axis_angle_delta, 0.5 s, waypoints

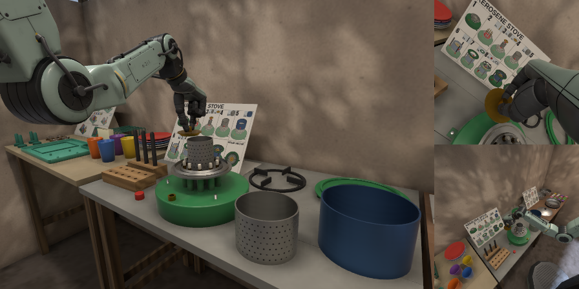R 582 325 218, 1 1 -100, 94 35 1, 3, tips 20 40 148, 21 70 150, 8 54 76, -14 52 68. Base. Camera 169 -381 357, 58 78 -25, 80 -60 -3

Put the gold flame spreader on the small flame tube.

position: -3.6 -10.3 4.4; rotation: -0.08 0.08 0.99 3.5; gripper: 0.0; thumb: 0.1 1.0 -0.3; index: 0.1 -1.0 -0.3; middle: 0.0 0.0 0.0; ring: 0.0 0.0 0.0
base: 0.0 0.0 0.0
